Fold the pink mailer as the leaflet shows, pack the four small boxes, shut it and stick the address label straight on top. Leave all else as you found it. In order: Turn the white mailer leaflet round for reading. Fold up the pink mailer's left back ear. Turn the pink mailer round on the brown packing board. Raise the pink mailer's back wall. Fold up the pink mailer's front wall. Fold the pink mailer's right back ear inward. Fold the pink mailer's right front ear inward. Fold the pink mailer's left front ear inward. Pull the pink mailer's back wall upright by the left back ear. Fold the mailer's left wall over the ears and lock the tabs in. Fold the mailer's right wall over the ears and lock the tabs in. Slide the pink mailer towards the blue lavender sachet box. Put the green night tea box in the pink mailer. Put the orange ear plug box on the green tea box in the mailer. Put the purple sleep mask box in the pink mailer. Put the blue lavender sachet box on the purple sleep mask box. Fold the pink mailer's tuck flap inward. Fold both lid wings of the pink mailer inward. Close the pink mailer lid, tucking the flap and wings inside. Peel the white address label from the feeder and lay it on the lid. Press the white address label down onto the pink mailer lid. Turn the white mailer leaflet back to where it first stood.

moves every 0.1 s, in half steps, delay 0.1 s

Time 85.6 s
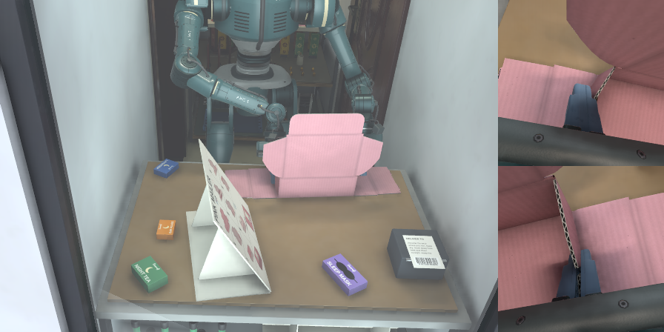C535 R530738569504587450400500491003e459665609 L596727568505587451400500491000e607699665

L432506489
L439504466
L453496458500500500500
L474462481498500499500
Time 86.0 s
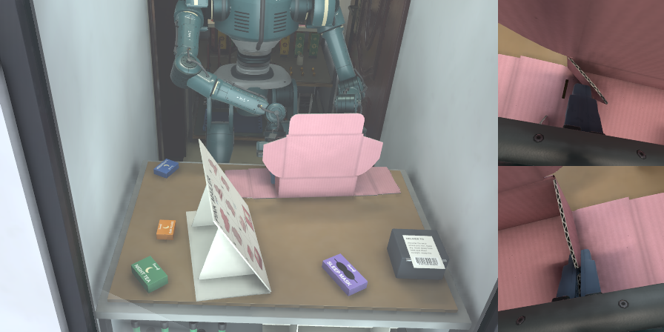C535 R530738569504587450400500491003e459665609 L583727564505588454400500491000e600700660

L501434517496500499500
L534448551489500494500
L559486571482502490500
L573510580477502486500
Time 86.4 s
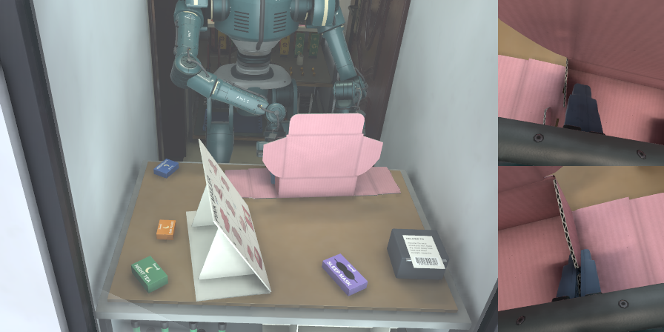C535 R530738569504587450400500491003e459665609 L585717570507585449400503491000e602700660

L573512580475502486500
L571512579476502488500
L571510579476502488500
L571510579477502486500
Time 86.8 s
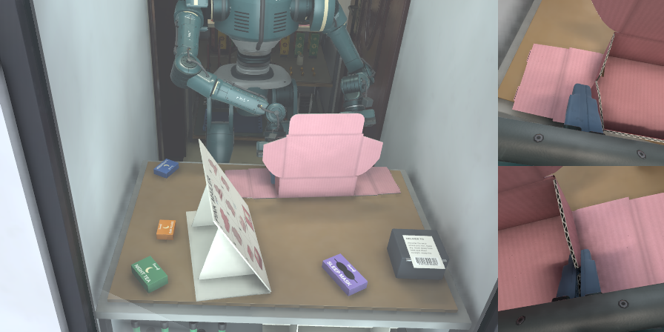C535 R530738569504587450400500491003e459665609 L599718588513574434401510491000e614700688

L569512579477502486500
L565524573479502487500
L556532562483502488500
L534526538
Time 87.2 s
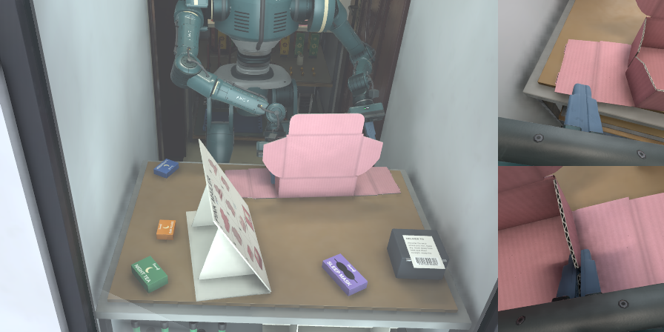C535 R530738569504587450400500491003e459665609 L613721604518560422402518491000e619691717

L513514512
L501506496500498500500
hold
hold
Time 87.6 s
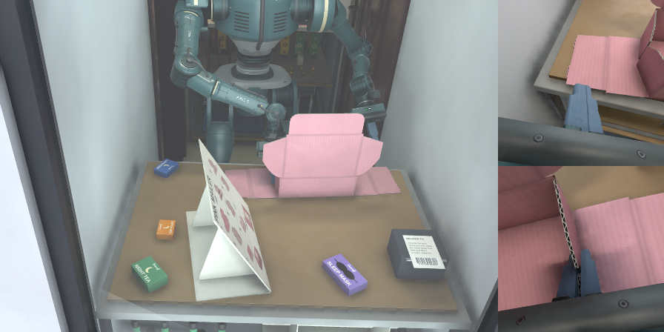C535 R530738569504587450400500491003e459665609 L616723607519558421402520490000e617688725

Le493506502
L501504496e475520505
Re501510504 Le456532507
Le444538505
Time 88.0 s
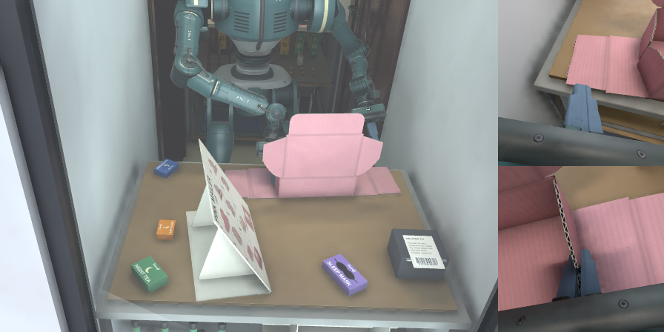C535 R530738569504587450400500491003e459665609 L616723607520558421402520490000e615690725

Le439538501
Le435536498
Le444530497
hold
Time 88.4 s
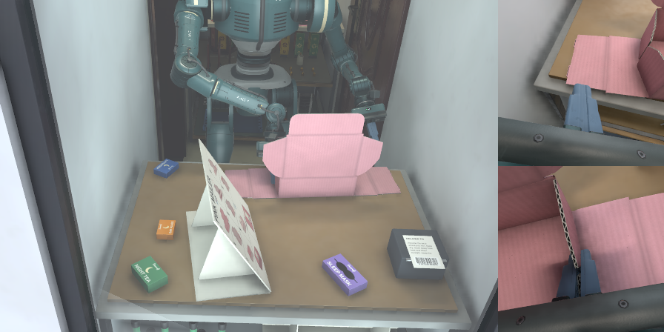C535 R530738569504587450400500491003e459664609 L616723607519558421402520490000e603698725

hold
hold
R495540503502500492500
R495538503503498484500 L500502494499500502500
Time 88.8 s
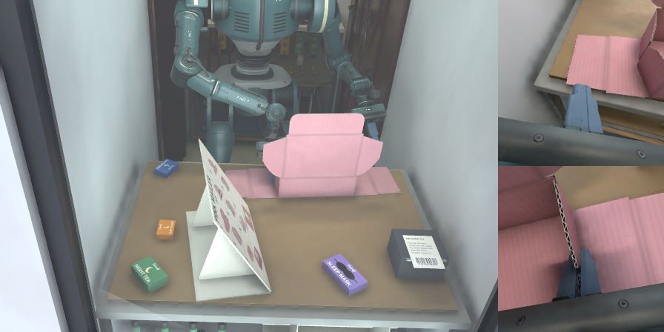C535 R530738569505587450400500491003e459664609 L616723607519558421402520490000e599700725

R495536503504498482500
R495536503504498482500 L500508494
R495534503504498482500e472514508 L502538486
R495534503503500484500 L502564473
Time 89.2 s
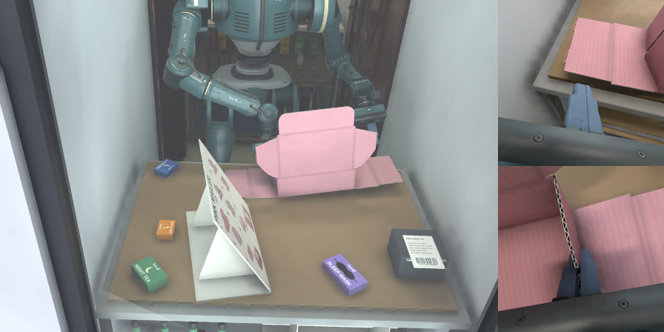C535 R530738569516586451401513491003e453665609 L616724607519557420402519490000e599700725

R495534503503500490500 L503552457
L505522445
L507506439
R495534503501500503500 L504502442501500503500
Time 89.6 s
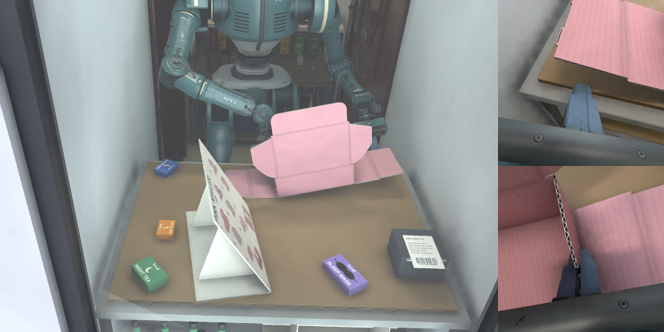C535 R530738569521585452402519491003e449665610 L616732598519557420402519490000e598703717

R495534503502500507500 L498480461500500506500
R497534503500500513500 L490458484501502511500
R497536501501500517500 L483460495499500516500
R497536501501500523500 L477472493498500518500
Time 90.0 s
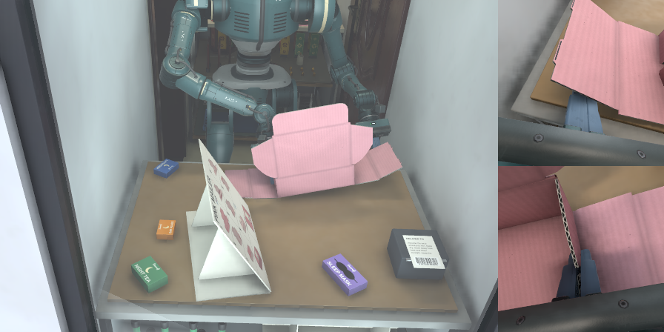C535 R530738569520585451402517490003e450665609 L616727592516559421401514491000e601705710

R497538503500502527500 L473482485504500520500
R495538503500504527500 L476482478511500518500e503508459
R495538503501502523500 L483480467523500514500
R496538501 L491480462532500510500
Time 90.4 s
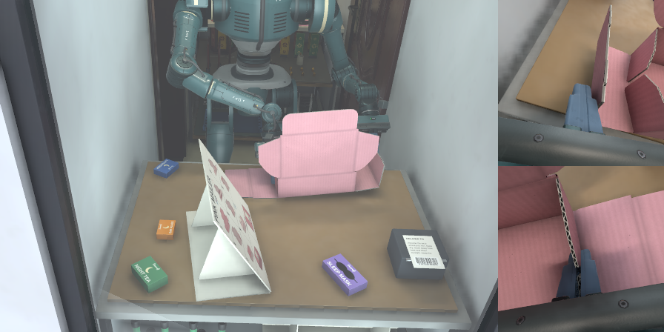C535 R531738569509587451401504490003e455665609 L611723589508564424400501490000e602705705

L487466456537500508500
R495538503501500504500 L475456454537500503500
L460452454533500502500
L455458458527500502500
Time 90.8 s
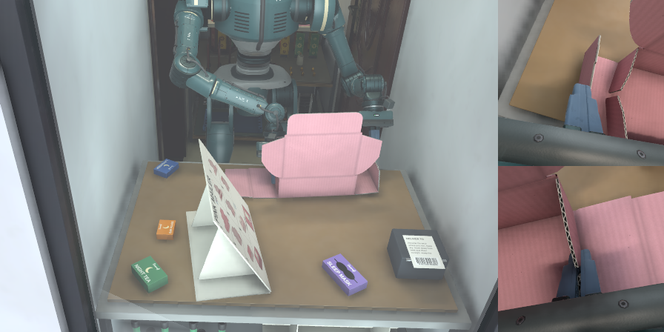C535 R531738569506587451400501490003e458664609 L607715581506581442400500490000e607704683

L468474475516500503500
hold
hold
hold
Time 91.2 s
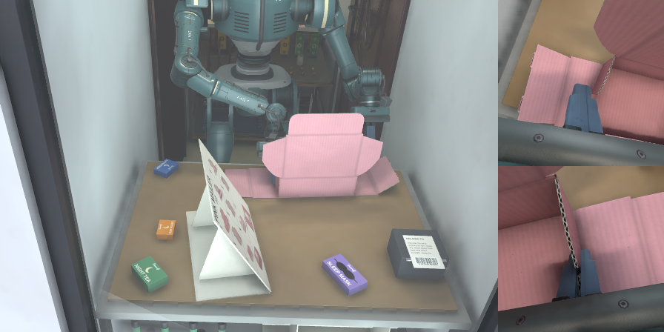C535 R531738569505587451400500491003e459664609 L602710577505586450401500490000e606701668

L476518465506500500500
L453534437510500501500
L451550436510500501500
L466558456508500501500
